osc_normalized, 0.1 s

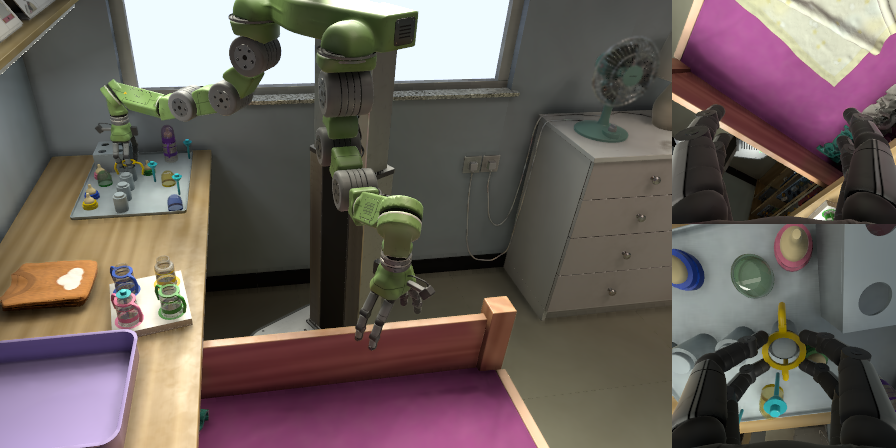R 336 -702 78, 0 0 -100, -62 -79 0, 33, tips 19 -24 146, 18 25 146, -18 24 146, -18 -25 146. L 253 567 195, 0 0 -100, 99 13 0, 126, tips 18 74 147, 18 -74 147, -18 -74 147, -18 74 147. Base. Camera 889 1141 977, -54 -64 -54, -78 63 3

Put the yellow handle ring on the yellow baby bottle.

[0.002, -0.001, 0.030, 0.000, 0.000, 0.000, 0.72, 0.000, 0.000, 0.000, 0.000, 0.000, 0.000, 0.000, 0.000, 0.000, 0.000, 0.000, 0.000, 0.000, 0.000, 0.000, 0.000, 0.000, 0.000, -1.00, 0.000, 0.000, 0.000, 0.000, 0.000, 0.000, 0.000, 0.000, 0.000, 0.000, 0.000, 0.000, 0.000, 0.000, 0.000]
